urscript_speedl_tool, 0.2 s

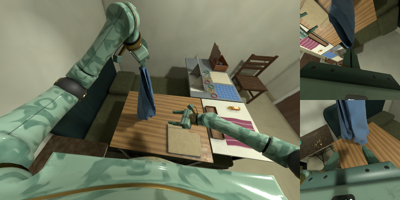R 144 577 303, -75 55 37, 45 2 89, 73. L -36 278 434, 20 91 37, -57 -20 79, 2. Base. Camera 1767, 0 79 61, 100 0 0

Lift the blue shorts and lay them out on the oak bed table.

speedl(in_tool([0.008, -0.008, 0.002, 0.11, 0.08, -0.11]), a=5) # right
rq_move(96) # right
speedl(in_tool([-0.004, 0.001, -0.008, -0.01, 0.00, 0.50]), a=5) # left
rq_move(252) # left
set_base([0.000, 0.000, 0.00])
